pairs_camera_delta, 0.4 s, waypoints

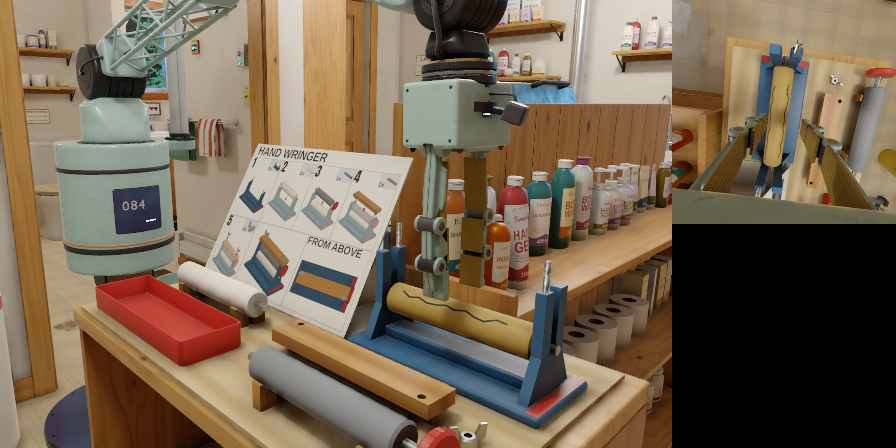R 154 64 709, 2 98 18, -73 13 -67, 67. Camera 358, 0 -98 -21

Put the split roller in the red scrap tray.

position x=+9 y=-1 z=+9 rotation rx=+0.5 ry=-0.2 rz=-0.3
